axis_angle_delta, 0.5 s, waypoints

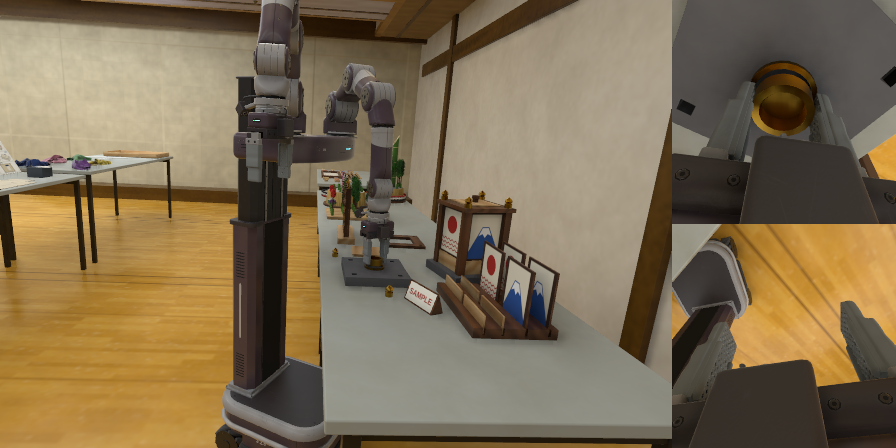R 239 -500 349, 0 0 -100, 0 -100 0, 94. L 318 -40 59, 1 0 -100, -59 -81 0, 50. Base. Camera 750 -1216 443, -43 88 -22, 89 45 5

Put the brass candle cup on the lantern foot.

right position: 0.0 0.0 0.0; rotation: -0.72 -0.70 -0.04 0.1
left position: 0.0 0.0 -0.9; gripper: 4.0
base: 0.0 0.0 0.0
